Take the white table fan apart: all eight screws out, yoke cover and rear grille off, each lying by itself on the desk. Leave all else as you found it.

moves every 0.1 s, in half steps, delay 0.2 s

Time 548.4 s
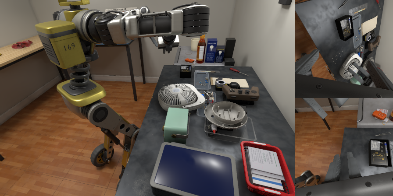C535 R518587493494574567600500509017e533527385 L515578518547577456555436447110e421545549

R501500498 B486499536
B490500527
B494500517
R501500498 L503500500 B497500507
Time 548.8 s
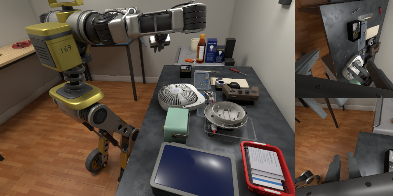C535 R506587500486574565598500521017e534527396 L499578524552577462562436455110e400545543

B500500496
B500500484
B500500471
R501498498 L500500497 B500500459
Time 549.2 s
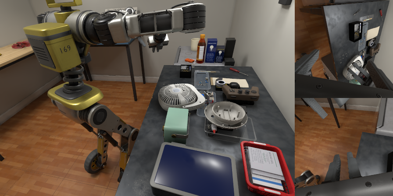C535 R505587500485574565597500522017e534527398 L498578525552577463562436455110e397545541

L502500497 B500500448
R501500498 B500500439
L501500498 B500500432
B500500427
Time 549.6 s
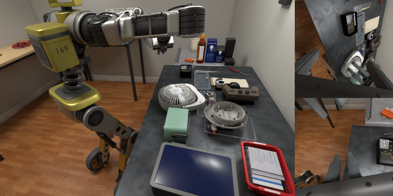C535 R513587486494574567600500509017e530527384 L510578512547577456556436448110e410545542

R500500500500502500500 B500500424
B500500423
B500500424
B500500427
